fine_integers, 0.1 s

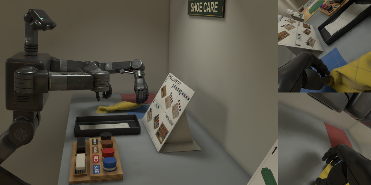R 371 267 71, 2 3 -100, 58 81 3, 46, tips 15 16 125, 21 78 126, 4 77 126, -13 78 122, -28 79 110. L 584 177 64, 0 -2 -100, 0 100 -2, 1, tips 15 -40 124, 21 -55 125, 4 -57 126, -12 -51 122, -28 -53 109. Base. Camera 327 -1640 602, 14 96 -25, 99 -14 0
37086,26699,7075,9559,29831,488,4641,1468,1601,12462,2141,7757,12577,387,7727,12552,-1260,7768,12186,-2752,7933,10952,58355,17705,6407,45,-31399,339,134,1496,-4000,12446,2136,-5527,12497,450,-5740,12570,-1223,-5107,12159,-2771,-5310,10886,0,0,0

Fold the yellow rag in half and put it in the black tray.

37230,26655,6938,9563,29834,485,4653,1479,1588,12463,2137,7769,12577,391,7733,12548,-1256,7708,12179,-2745,7952,10950,58373,17721,6395,47,-31399,339,0,1476,-4101,12388,2109,-5364,12483,451,-5724,12567,-1223,-5100,12160,-2763,-5306,10887,17,-2,-6
